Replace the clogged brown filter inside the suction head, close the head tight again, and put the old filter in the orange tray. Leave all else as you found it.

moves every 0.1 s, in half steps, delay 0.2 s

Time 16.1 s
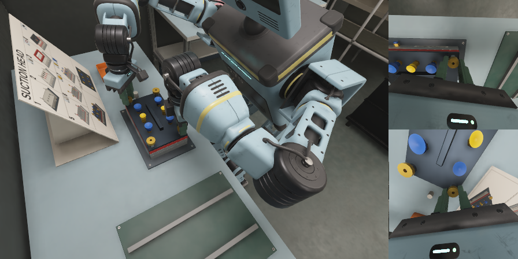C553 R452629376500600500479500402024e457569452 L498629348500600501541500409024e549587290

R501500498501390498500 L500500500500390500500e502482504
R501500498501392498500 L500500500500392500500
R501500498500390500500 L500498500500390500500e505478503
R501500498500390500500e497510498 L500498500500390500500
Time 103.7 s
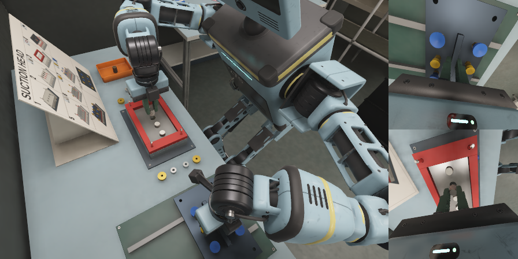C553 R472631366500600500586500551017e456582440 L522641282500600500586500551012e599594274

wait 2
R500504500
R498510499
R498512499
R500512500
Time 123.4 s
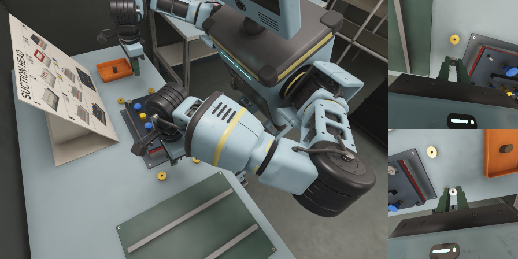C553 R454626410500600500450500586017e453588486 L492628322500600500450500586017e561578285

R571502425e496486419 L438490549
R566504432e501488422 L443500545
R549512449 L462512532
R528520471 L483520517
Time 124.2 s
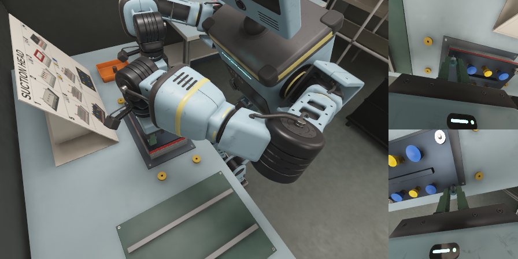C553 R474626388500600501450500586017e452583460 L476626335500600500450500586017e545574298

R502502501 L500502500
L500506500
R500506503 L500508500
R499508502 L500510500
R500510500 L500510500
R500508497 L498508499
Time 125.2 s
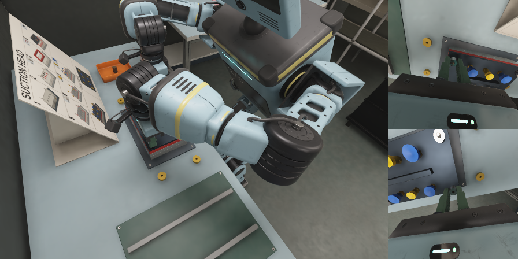C553 R474628388500600500450500586017e451584460 L476629335500600500450500586017e544576297

L500500500
R499502502500500500500
R500502500
L500502500
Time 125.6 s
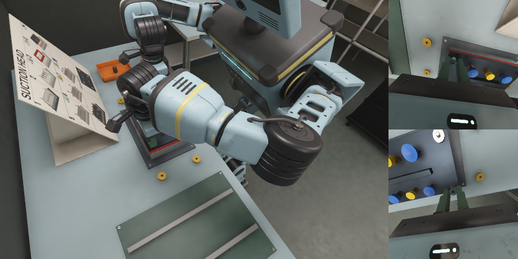C553 R474629389500600500450500586017e451584460 L476629335500600500450500586017e544576297

R500506500 L500506500
R500510500 L500510500
R502514501 L500512500
R502518501 L500512500
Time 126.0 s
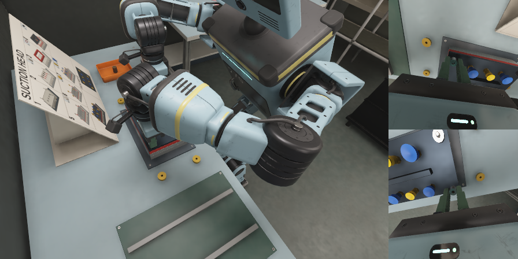C553 R474629389500600500450500586017e451585460 L476630335500600500450500586017e544576297

R498500499 L500496500
R498500499501500498500
hold
hold
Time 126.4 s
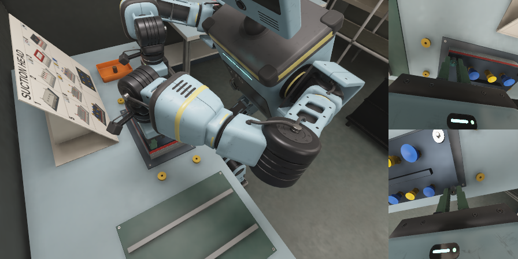C553 R474629389500600500450500586017e451585460 L477631335500600500450500586017e544577297

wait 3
R502498501 L498500499
R502502501 L498502499
R502506501 L500504500
R500512500 L500506500
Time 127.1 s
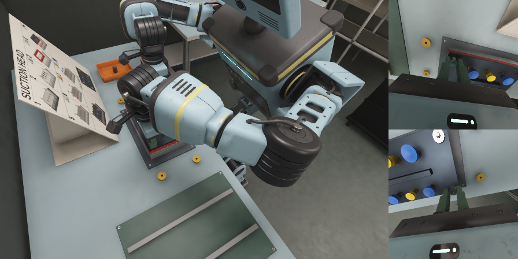C553 R474629389500600500450500586017e451585460 L476630335500600500450500586017e544577297

R500516500 L500506500
R500500500500500500500 L500500500
hold
hold
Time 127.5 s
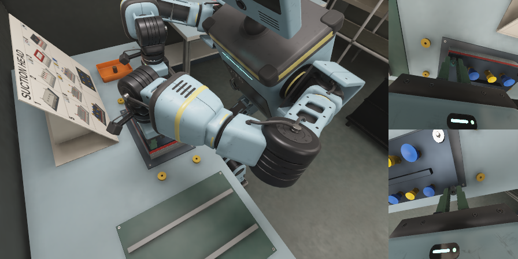C553 R474629389499600499450500586017e451585460 L476631335500600500450500586017e544577297

L500498500
hold
hold
hold
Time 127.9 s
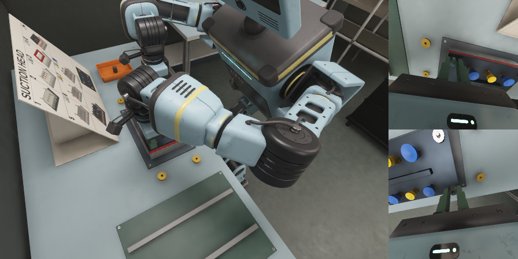C553 R474629389499600499450500586017e451585460 L476631335500600500450500586017e544577297

R500500500501500498500
hold
R500504500 L502502501
R500508500 L502506501
R500512500
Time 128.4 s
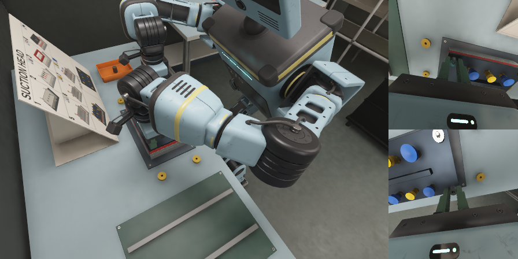C553 R474629389500600500450500586017e451585460 L476631335500600500450500586017e544577297

R500510500
R500506500
R500502500500500500512 L500500500500500500512
hold
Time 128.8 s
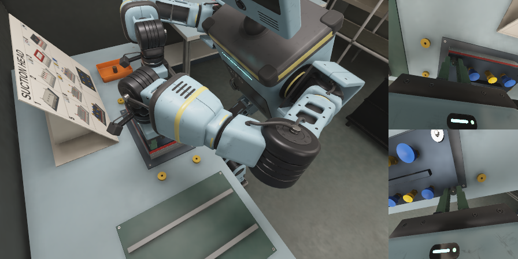C553 R474631389500600500450500586017e451586460 L476632335500600500450500586017e544577297

hold
hold
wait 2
R500476500 L500476500
R493456500 L506454499
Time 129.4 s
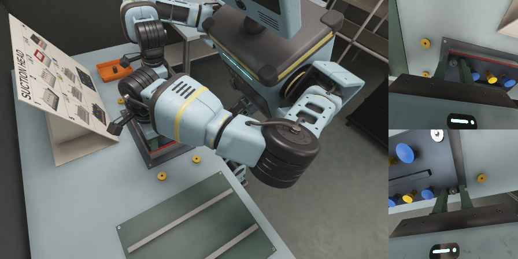C553 R474631389500600500450500586029e451586460 L476632335500600500450500586029e544577297

R459462503 L537458497
R424484507 L573478493
R404496508e498504523 L591492489e573486456
R398502509500500500507e498504516 L599500489500500500507
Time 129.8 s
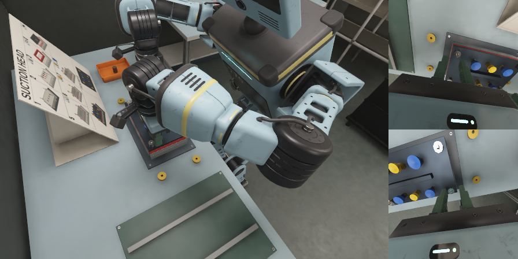C553 R468625389500600500450500586029e451584461 L482625335500600500450500586029e547575295

R401510508e498508513 L599512489
R408524508 L593526490501500498500
R432552506 L569552493
R460578504 L540576496
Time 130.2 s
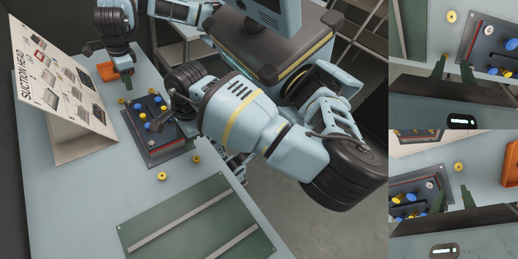C553 R446626391501600500450501586036e451586465 L503626332499600500450500586036e563573286

R483572500 L517570500
R494550501 L506550499
R500524500 L503524500
L502508501
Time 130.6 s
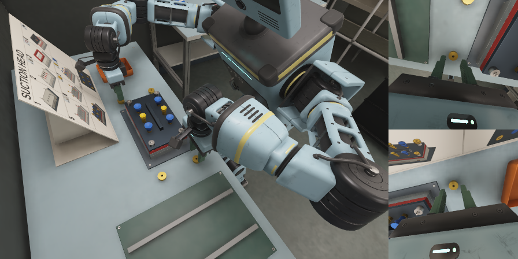C553 R439640392501600500450500586036e450593467 L511640331500600500450500586036e570580281

R500500500
hold
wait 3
R502512501 L498512499
R502524501 L497524500
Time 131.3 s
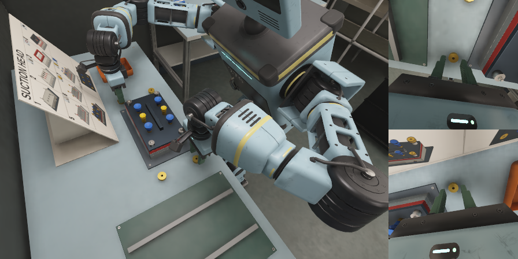C553 R439642392500600500450500586036e450594467 L511642331500600500450500586036e570582280

R500528500 L497526500
R500522500 L500522500
R500514500
L500504500
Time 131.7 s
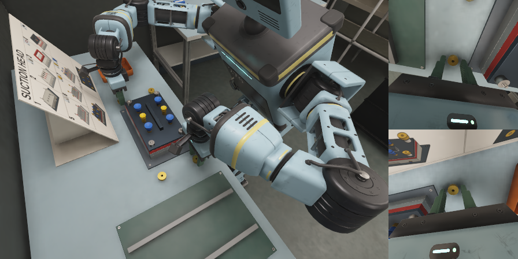C553 R439646392500600500450500587036e450596467 L510645331500600500450500586036e569584280

hold
hold
R500500500500500500483 L500500500500500500483
hold
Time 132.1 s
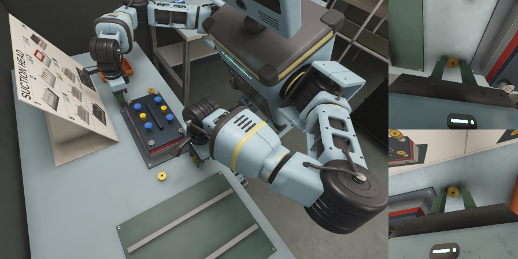C553 R439648392500600500450500586036e450597467 L510647331500600500450500586036e569585280

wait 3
R500500500500500500495 L500500500500500500495
hold
hold
R500482500 L500478500500496500500e502482504
R500460500500496500500 L500454500500486500500
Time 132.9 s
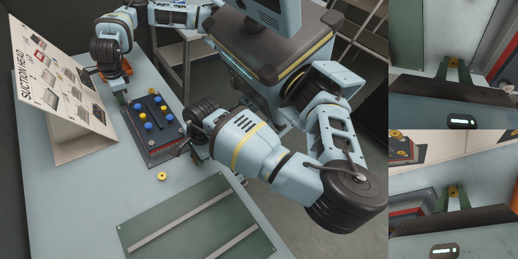C553 R439648392500600500450500586024e450597467 L510647331500600500450500586023e569585280

R500438500500480500500 L500432500500458500500
R501426498500462500500e503462492 L499424502500430500500
R509422491500450500500e506458485 L493428507500418500500e500454514
R517426480500444500500e506462475 L486436517500416500500e490450520
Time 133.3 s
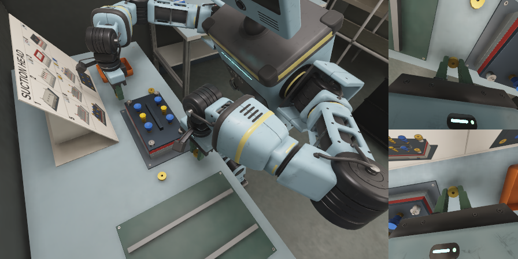C553 R439638392500600500441500581024e450594467 L511636331500600500431500573023e570580281

R532450462500444500500 L475456531500418500500e474456526
R545474446502446501500 L466474544498416499500e456462535
R550488440500450500500 L456488555497416500500e443464543
R545500446500458500500 L454498558499424502500e444470544
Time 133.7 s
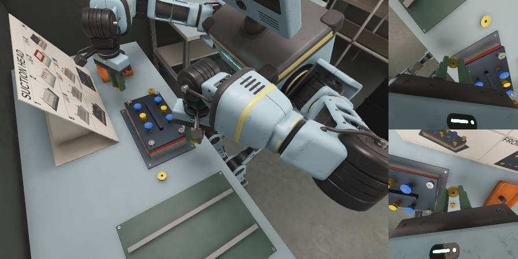C553 R444625386500600500413500550024e451586462 L507624336500600500402500518023e568570285

R531512463500472500500 L466512544500446503500
R516520482500488500500 L481520523502470501500
R505514493498496499500 L491514509502486501500
hold
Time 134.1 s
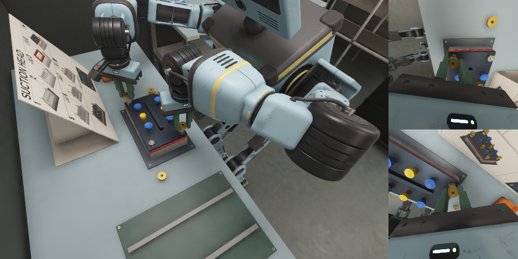C553 R452625376500600501403500525024e452586451 L499625347500600500405500470023e556564294

R502500501 L502500501
hold
hold
R500504500500496500500 L501502498498494499500
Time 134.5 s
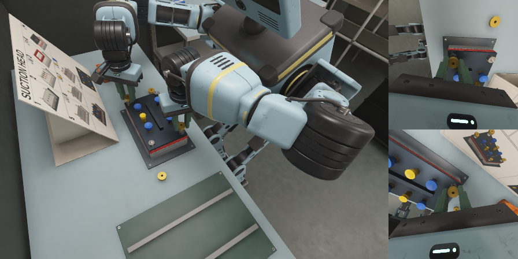C553 R452627376500600500403500524024e452587450 L498626348500600500406500466023e555564295

R500506500500492500500 L501506498498486499500
R500508500502490501500 L501508498500482500500
R500508500502490501500 L501508498500484500500
R500508500500494500500 L500506500500490500500
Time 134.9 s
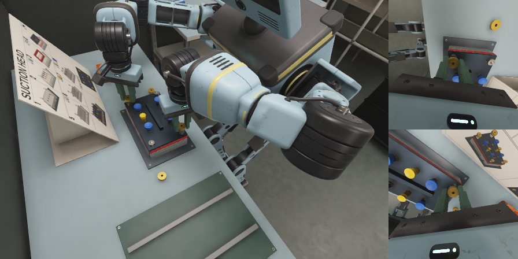C553 R452627376500600500402500520024e452587450 L498627348500600500408500460023e555564295

L502506501
R500510500
hold
hold
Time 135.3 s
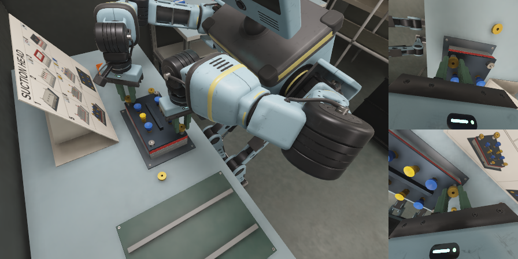C553 R452628376500600500401500516024e452587450 L498628347500600500411500454023e555564295

R500504500
R499500502
R500498500
hold
R500498500
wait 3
R498500499
R498502499
R500506500500498500500
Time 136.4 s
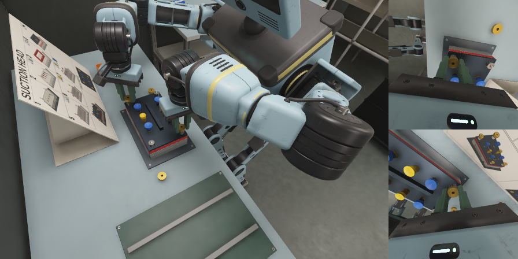C553 R452627376500600500401500516024e452587450 L498628347500600500411500454023e555564295

R502508501
hold
hold
R502504501
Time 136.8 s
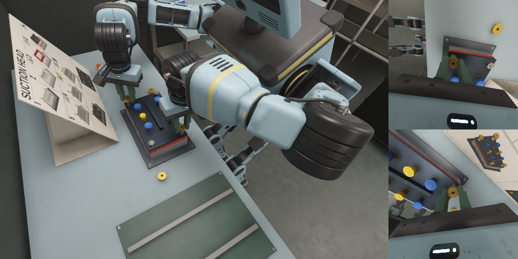C553 R452628376500600500401500516024e452588450 L498628347500600500411500454023e555564295

R502498501
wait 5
R500502500
R500506500
R500506500
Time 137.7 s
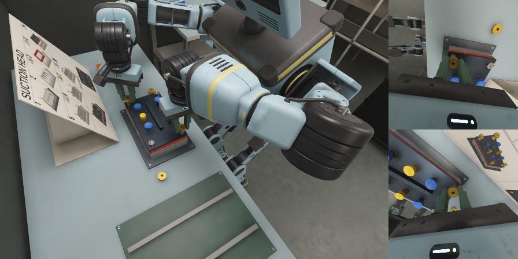C553 R452628376500600500401500516024e452587450 L498628347500600500411500454023e555564295

R501506498
R501504498
hold
hold
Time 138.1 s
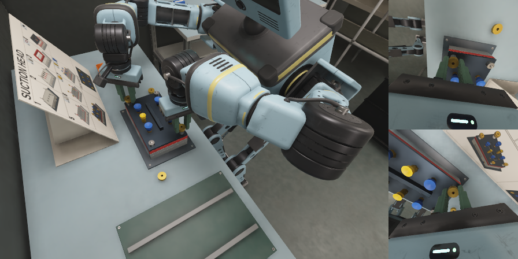C553 R452628376500600500401500516024e452588450 L498628347500600500411500454023e555564295

R501502498500520500500 L502502501500520500500
R500502500500544500500 L502502501500544500500
R500502500500574500500 L500502500501574498500e496512495
R500502500500598500500 L500502500501598498500
R500502500499608502500 L500502500501608498500
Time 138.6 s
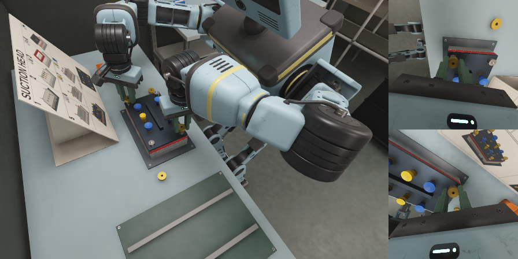C553 R452628376500600500405500531024e452588451 L498628347500600500405500468023e555566294

R500502500499608502500e502488504 L500502500501610498500e493524493
R500502500500610500500 L500502500501610498500
R500502500500610500500 L500502500501608498500
R500502500500610500500 L500502500501610498500e493522495
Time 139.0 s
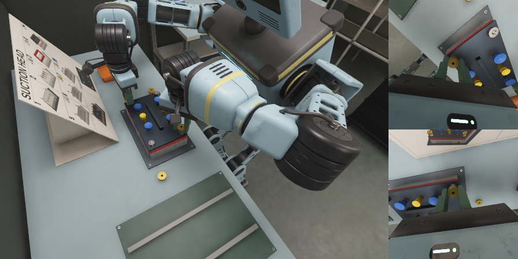C553 R452628376500600500454500589024e452586451 L498628347500600500411500545023e554570293

R500502500500610500500 L500502500501610498500
R500502500500610500500e502488504 L500502500500610500500
R500502500500610500500 L500502500498610499500
R500502500502608501500 L502502501500608497500e495516497
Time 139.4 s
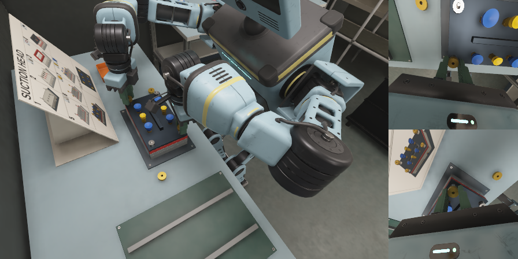C553 R452629376500600500535500594024e453585451 L498628348500600500472500596023e552575291

R500502500502610501500 L502502501501610498500
R500502500500610503500 L502502501501610498500
R500502500500610503500 L502502501501610498500e494520498
R499502502499608502500 L502502501501610498500
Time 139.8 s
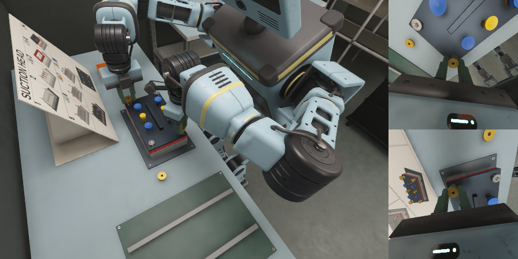C553 R452629376501600500593499538024e453582451 L498628348500600500553500585023e551579291

R499502502499610502500e503482502 L502502501500610497500e496516499
R499502502502610501500 L503502500500608497500
R499502502502610501500 L503502500501608498500e494516501
R499502502502608501500 L501502498501610498500
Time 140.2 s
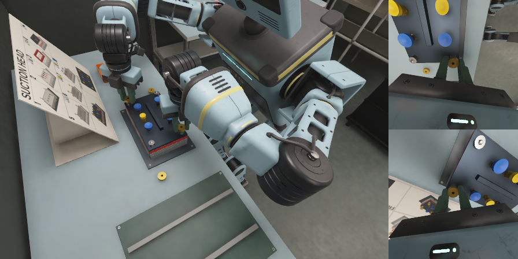C553 R452629376500600500590500457024e454579452 L498628348500600500598500518023e550583290

R499502502502610501500 L501502498500610497500e494514501
R499502502502610501500 L501502498500608497500
R499502502502610501500e507478500 L501502498500610497500
R499502502502608501500 L501502498500610497500
